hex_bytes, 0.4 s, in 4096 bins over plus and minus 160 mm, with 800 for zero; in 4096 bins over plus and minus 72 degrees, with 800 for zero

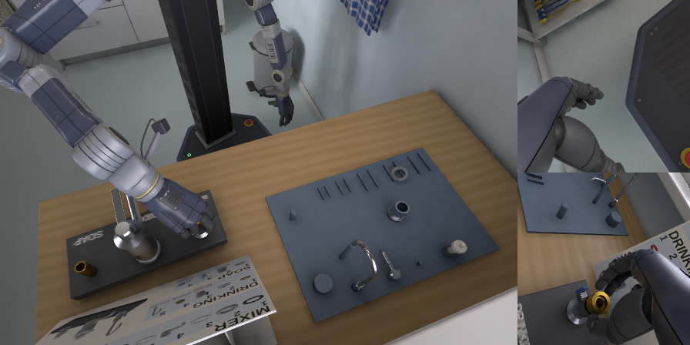R -138 592 230, 0 100 1, 91 1 -42, 33, tips 15 23 125, 23 71 126, 6 71 125, -10 41 65, -22 39 59. L 76 1070 942, -28 87 40, -50 -49 72, 96, tips 15 12 123, 21 -106 124, 4 -106 125, -13 -107 122, -28 -104 102. Base. Camera 1505, 0 86 50, 100 0 0

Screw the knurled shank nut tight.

7FC7FD8008017F53AEA748008008008008008008008008008008008008008008008048037FE800800800000800800800800800800800800800800800800800800800800800800
